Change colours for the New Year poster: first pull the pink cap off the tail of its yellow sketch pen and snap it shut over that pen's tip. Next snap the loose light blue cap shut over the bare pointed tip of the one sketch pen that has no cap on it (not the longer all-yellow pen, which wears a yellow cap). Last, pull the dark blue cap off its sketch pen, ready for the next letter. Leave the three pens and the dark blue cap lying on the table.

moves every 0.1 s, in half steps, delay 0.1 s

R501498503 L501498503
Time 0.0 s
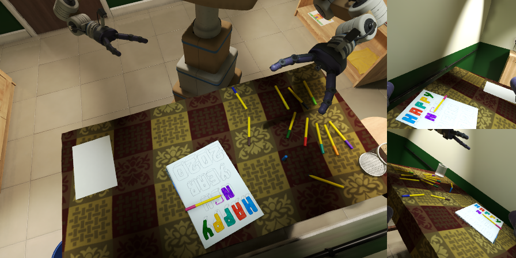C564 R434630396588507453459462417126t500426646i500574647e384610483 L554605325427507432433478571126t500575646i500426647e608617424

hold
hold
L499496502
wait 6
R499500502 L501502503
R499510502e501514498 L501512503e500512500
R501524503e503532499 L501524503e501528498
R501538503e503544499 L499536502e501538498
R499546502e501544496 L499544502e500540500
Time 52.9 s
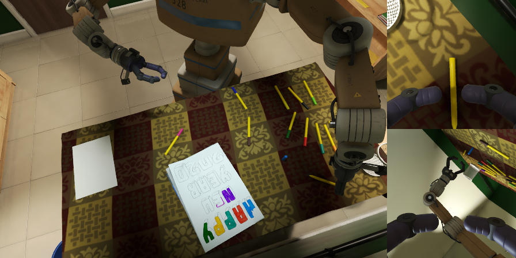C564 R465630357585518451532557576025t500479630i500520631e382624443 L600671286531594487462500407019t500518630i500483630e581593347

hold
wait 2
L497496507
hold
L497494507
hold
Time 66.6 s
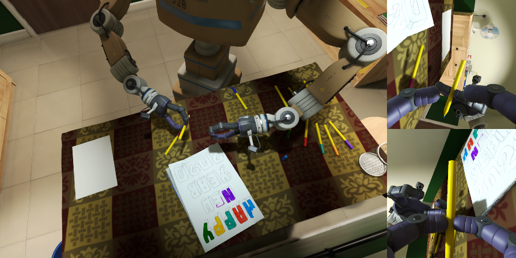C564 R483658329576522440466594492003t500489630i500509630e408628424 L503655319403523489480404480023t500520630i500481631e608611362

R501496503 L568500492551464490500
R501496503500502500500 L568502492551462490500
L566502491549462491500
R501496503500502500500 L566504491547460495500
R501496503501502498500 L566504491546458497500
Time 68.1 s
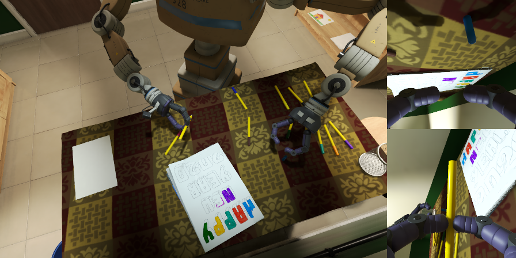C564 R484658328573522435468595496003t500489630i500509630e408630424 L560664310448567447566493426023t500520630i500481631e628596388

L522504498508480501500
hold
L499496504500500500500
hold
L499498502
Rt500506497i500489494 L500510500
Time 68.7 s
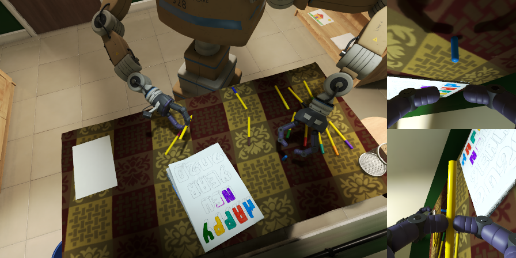C564 R484658328573522435468595496003t500489630i500509630e408630425 L565666309456570444578500438023t500520630i500481631e628596389

L501524498
L502534494
L500536494
L499528497
L499520502
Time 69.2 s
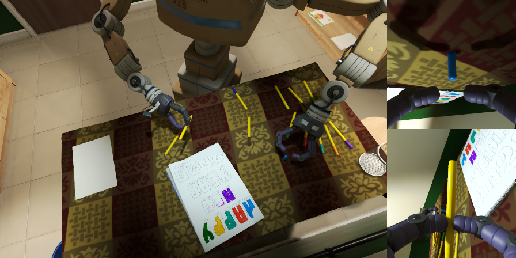C564 R484658328573522435468595496003t500489630i500508630e408630425 L566674307456570445578500437023t500520630i500481631e627597386

L499518502
L499518502
L499514502
L499508502
hold
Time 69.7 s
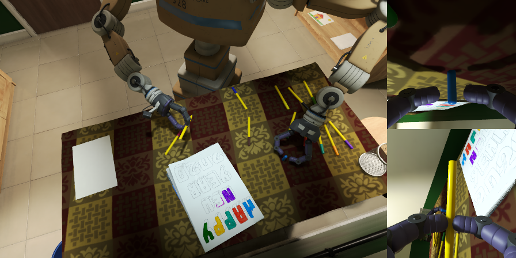C564 R484658328573522435468595496003t500489630i500508630e408630425 L566679307456570444578500437023t500520630i500481631e625599383

hold
hold
L497496501
L494496498
hold
hold
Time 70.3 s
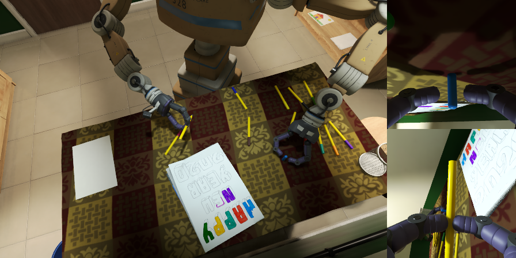C564 R484658328573522435468595496003t500489630i500508630e408630425 L565680306456570444578500437023t500520630i500481631e625599383

hold
Lt500495500i500505500
hold
Li500505500
Lt500497500i500505500
Lt500497500i500505500
Lt500497500i500505500
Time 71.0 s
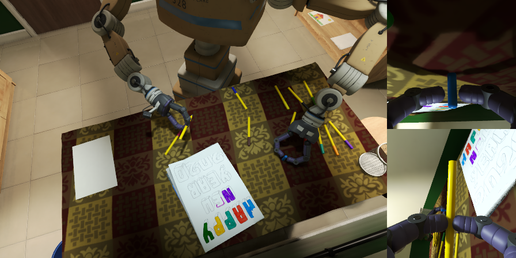C564 R484658328573522435468595496003t500489630i500508630e408630425 L565680306456570444578500437012t500515630i500486631e625599383

Lt500496500i500505500
Lt500498500i500505500
Lt500499498i500503498
hold
Lt500497498i500504497
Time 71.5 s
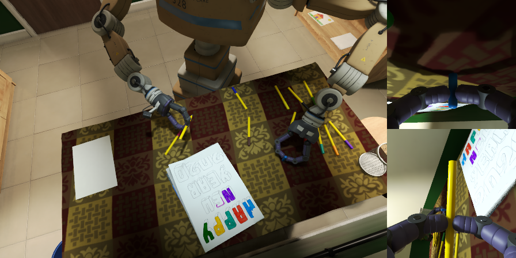C564 R484658328573522435468595496003t500489630i500508630e408630425 L565680306456570444578500437005t500512631i500491631e625599383

hold
hold
L499488502
L499480502
L501470503
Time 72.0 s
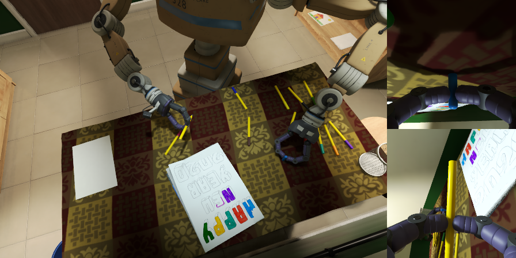C564 R484658328573522435468595496003t500489630i500508630e408630425 L565679306456570444578500437004t500512630i500491631e625599383

L499462502
L499460502
L499462502
L499476502
hold
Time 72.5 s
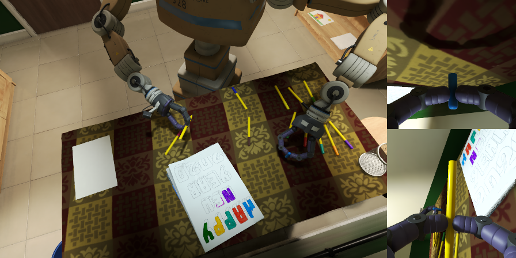C564 R484658328573522435468595496003t500489630i500508630e408630425 L565671306456570444578500438004t500512630i500491631e627597386

hold
hold
R489494513514504492500 L477478510502502501500t500496498i500507496
R474490522527506485500 L451458520505506504500t500494497i500510495
R462488530538508479500 L427442527507508505500
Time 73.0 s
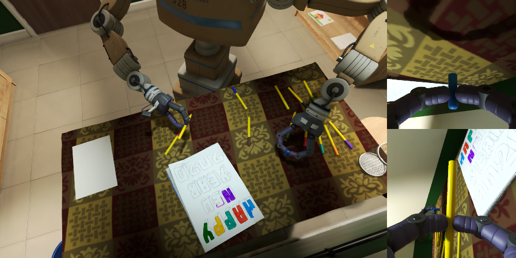C564 R483658329572523435470595500003t500489630i500508630e407630425 L563669307455570445578500437004t500512630i500491631e627597386

R460486536547512473500 L410432531509510506500t500496498i500507497
R463486535552514471500 L405432534509512506500t500495498i500508496
R466488532555514470500 L403434535508512507500t500494497i500509495
R474488528554516472500 L403438535510512508500i500510494
R479490526553516474500 L405442534510512506500i500509495
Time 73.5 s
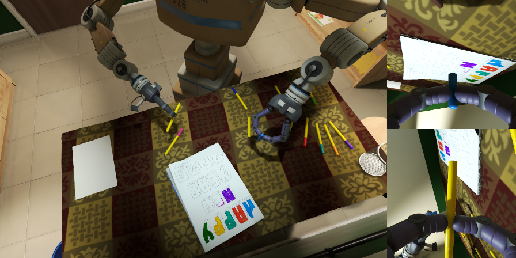C564 R472655338572534440499587549003t500489630i500508630e397628431 L537651316446571455571510430004t500512630i500492631e622598378

R482490523553518474500e496494499 L403446533510512506500t500495497i500508495e446494434
R488492521553520475500e498488495 L403452535508510507500t500496498i500506496
R495492517553522475500 L403454535508510507500
R499492514551524475500 L404460536510512506500i500507496
R506496511553526475500 L403462535510512506500i500506496
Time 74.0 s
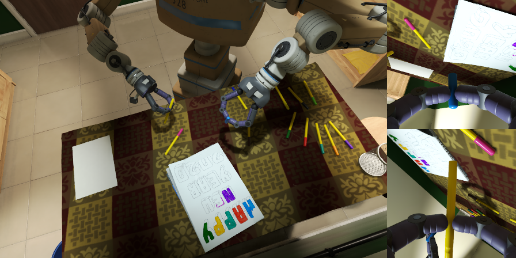C564 R469654343570546446529551581003t500489630i500508630e395626431 L511638324437571468563521425004t500512630i500491631e608596362

R512496509552526477500 L404468536508512507500
R516496504551526479500 L406472536508512507500
R521498502551528479500 L404474536508510507500
R522500500548528482500 L412480532508510507500
R522498500540524486500 L426488529506508507500
